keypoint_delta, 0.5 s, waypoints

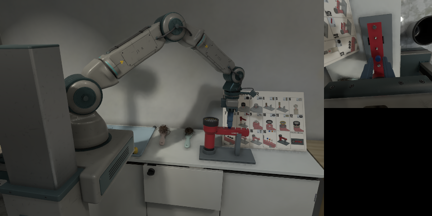R 304 388 971, 0 100 1, -20 1 -98, 22. Base. Camera 557, -1 31 95, 100 2 0

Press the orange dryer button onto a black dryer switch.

R420445514498501498498500498 B500500500
